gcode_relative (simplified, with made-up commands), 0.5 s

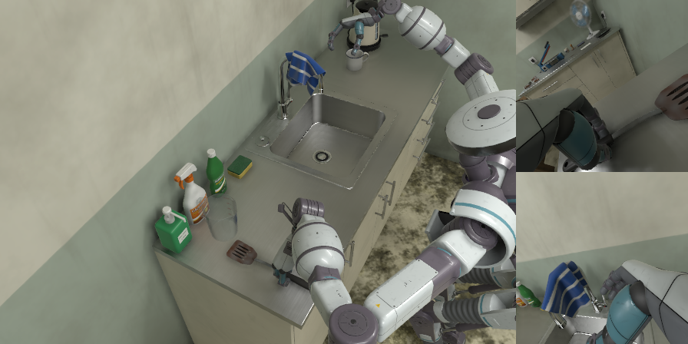R 776 -448 316, 1 73 -68, 100 -2 0, 81, tips 21 7 153, 30 108 154, 6 108 154. L 555 450 21, 1 1 -100, 0 -100 -1, 14, tips 21 -36 154, 29 -70 155, 6 -72 154. Camera 119 1133 1397, 41 -55 -73, -85 -52 -8

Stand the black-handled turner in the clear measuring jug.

T1 G91 G1 X0.0 Y0.0 Z0.0 A0.0 B0.0 C0.0 S81.0
T2 G91 G1 X-2.5 Y11.3 Z11.3 A0.1 B0.9 C-3.4 S0.3
